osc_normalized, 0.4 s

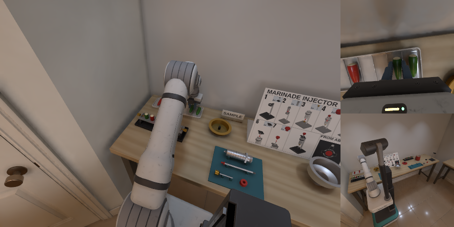R 120 -697 32, 0 -20 -98, -100 2 0, 23. Base. Head -67 43. Camera -44 73 693, 28 -67 -68, -92 -39 0

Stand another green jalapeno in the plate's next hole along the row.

[-0.091, 0.188, 0.330, 0.000, 0.000, 0.157, 0.62, 0.000, 0.000, 0.000, 0.000, 0.000]
